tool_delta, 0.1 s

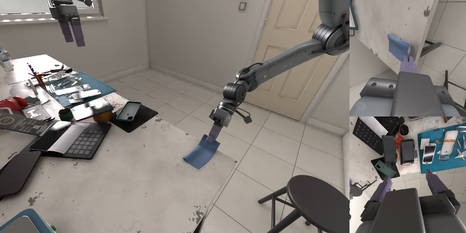R -403 151 712, 0 100 0, -76 0 65, 94. L 159 443 461, -41 76 -50, 49 65 59, 2. Base. Camera 1227, 2 59 81, 100 -4 0

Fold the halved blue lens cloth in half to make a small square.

R500500500 L501476496474500500498 B500500500
